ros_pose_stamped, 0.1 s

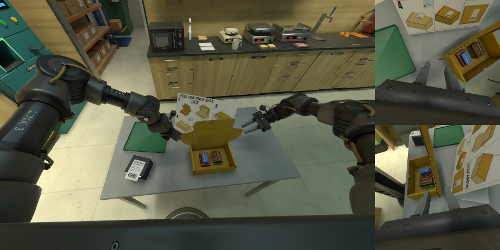R 576 -353 219, -6 76 -64, 100 8 0, 35. L 529 53 224, 31 -28 -91, -63 -77 2, 36. Base. Camera 127 -1 808, 64 -1 -77, -2 -100 0
right_pose: {position: {x: 0.5765, y: -0.3527, z: 0.2192}, orientation: {x: -0.615, y: -0.666, z: -0.287, w: 0.309}}
right_gripper: {position: 0.0354}
left_pose: {position: {x: 0.5290, y: 0.0529, z: 0.2242}, orientation: {x: 0.921, y: -0.327, z: 0.195, w: 0.082}}
left_gripper: {position: 0.0361}
base: {forward: 0.0000, left: 0.0000, turn_left: 0.000}

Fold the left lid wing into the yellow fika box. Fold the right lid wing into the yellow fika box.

right_pose: {position: {x: 0.5761, y: -0.3529, z: 0.2194}, orientation: {x: -0.615, y: -0.666, z: -0.287, w: 0.309}}
right_gripper: {position: 0.0358}
left_pose: {position: {x: 0.5356, y: 0.0493, z: 0.2279}, orientation: {x: 0.888, y: -0.405, z: 0.193, w: 0.102}}
